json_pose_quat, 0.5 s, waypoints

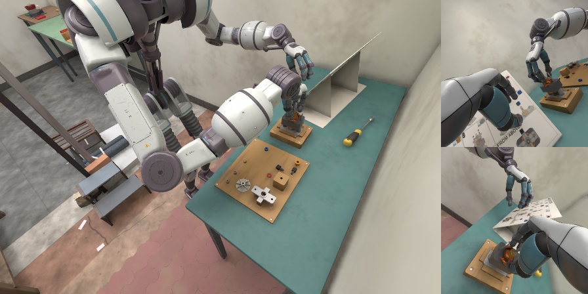R 570 183 937, 12 8 -99, 0 100 8, 35, tips 22 30 153, 34 86 155, 9 86 154. L 498 394 958, 53 -31 -79, -67 41 -61, 40, tips 21 -28 153, 30 -89 155, 6 -89 154. Base. Camera 802 -479 1524, -48 45 -76, 78 62 -12
{"right": {"position": [0.570, 0.183, 0.937], "rotation": [0.058, 0.004, 0.997, 0.041], "gripper": 0.035, "thumb": [0.022, 0.030, 0.153], "index": [0.034, 0.086, 0.155], "middle": [0.009, 0.086, 0.154]}, "left": {"position": [0.498, 0.394, 0.958], "rotation": [0.163, -0.463, 0.824, -0.281], "gripper": 0.040, "thumb": [0.021, -0.028, 0.153], "index": [0.030, -0.089, 0.155], "middle": [0.006, -0.089, 0.154]}, "base": [0.000, 0.000, 0.000]}

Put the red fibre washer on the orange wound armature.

{"right": {"position": [0.571, 0.183, 1.014], "gripper": 0.034, "thumb": [0.022, 0.031, 0.153], "index": [0.034, 0.085, 0.155]}, "left": {"gripper": 0.041, "thumb": [0.022, -0.027, 0.153], "index": [0.030, -0.088, 0.154], "middle": [0.005, -0.089, 0.154]}}
